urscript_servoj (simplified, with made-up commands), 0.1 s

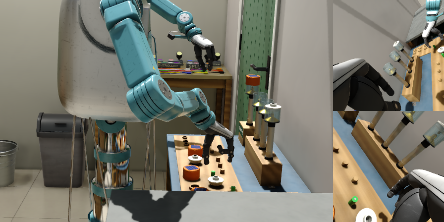R joints 25 50 -69 121 6 -59 60, 345 -163 854, 0 0 -100, 95 32 0, 43, tips 15 7 125, 15 86 126, 6 44 74. L joints 28 101 -51 130 126 -18 -54, 343 293 1064, 17 -20 -97, -60 76 -26, 6, tips 15 -32 124, 16 -62 126, 6 -43 74. Torso joints 411. Base. Camera 134 -1652 1404, 3 97 -26, 100 -2 3
right: servoj([0.4359, 0.8695, -1.2117, 2.1062, 0.0974, -1.0263, 1.0401])
right: rq_move(141)
right: set_thumb([0.015, 0.007, 0.125])
right: set_index([0.015, 0.086, 0.126])
right: set_middle([0.006, 0.044, 0.074])
left: servoj([0.4896, 1.7679, -0.8924, 2.2766, 2.1946, -0.3084, -0.9414])
left: rq_move(240)
left: set_thumb([0.015, -0.032, 0.124])
left: set_index([0.016, -0.062, 0.126])
left: set_middle([0.006, -0.043, 0.074])
set_torso([0.411])
set_base([0.000, 0.000, 0.0000])

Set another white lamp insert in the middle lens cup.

right: servoj([0.3985, 0.8517, -1.2235, 2.0433, 0.0385, -0.9738, 1.0680])
right: set_index([0.015, 0.086, 0.125])
